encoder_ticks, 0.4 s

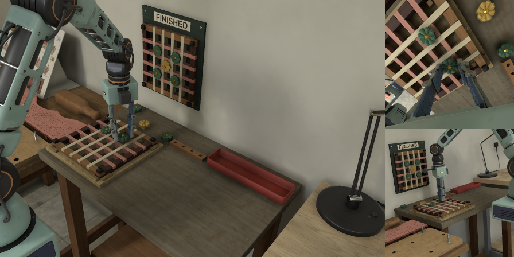R joints 2 28 21 105 -13 50 -41, 491 119 66, 0 -1 -100, 92 -39 0, 38. Torso joints 320. Base. Camera -151 -636 725, 67 50 -55, 62 -78 5
2072,2367,2288,3241,1897,2612,1576,38,320,0,0,2048

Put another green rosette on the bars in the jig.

2069,2375,2285,3243,1893,2602,1579,30,320,0,0,2048
